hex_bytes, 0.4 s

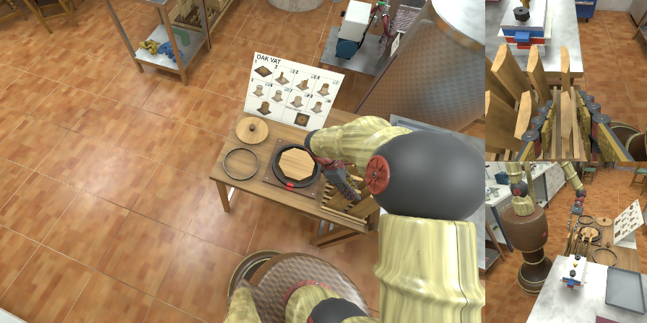R 401 775 259, 63 72 -31, -35 -10 -93, 31. Base. Camera 1759, 0 90 44, 100 0 0

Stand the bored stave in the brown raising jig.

7C980E83C800800800C45800800800
